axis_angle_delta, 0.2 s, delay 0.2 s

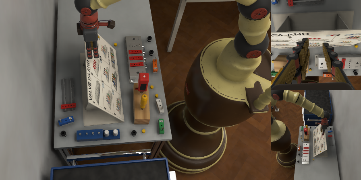R 654 -79 298, 0 -1 -100, 3 -100 1, 30. Base. Camera 616 617 1280, -11 -45 -89, -99 10 7

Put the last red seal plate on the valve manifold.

position: 8.1 6.5 -0.5; rotation: 0.40 -0.27 0.88 0.9
